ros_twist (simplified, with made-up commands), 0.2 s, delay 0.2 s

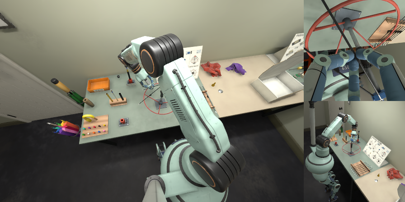R 448 125 180, -38 -51 -77, -6 -82 57, 2, tips 0 -9 146, 10 5 147, -7 3 146. Base. Camera 35 199 774, 45 -8 -89, -18 -98 0

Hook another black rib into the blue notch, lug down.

twist: {linear: {x: 0.000, y: -0.004, z: -0.005}, angular: {x: 0.00, y: 0.00, z: 0.00}}
gripper: {position: 0.000}
thumb: {thumb_x: 0.000, thumb_y: 0.000, thumb_z: 0.000}
index: {index_x: 0.000, index_y: 0.000, index_z: 0.000}
middle: {middle_x: 0.000, middle_y: 0.000, middle_z: 0.000}
cmd_vel: {linear: {x: 0.000, y: 0.000}, angular: {z: 0.00}}
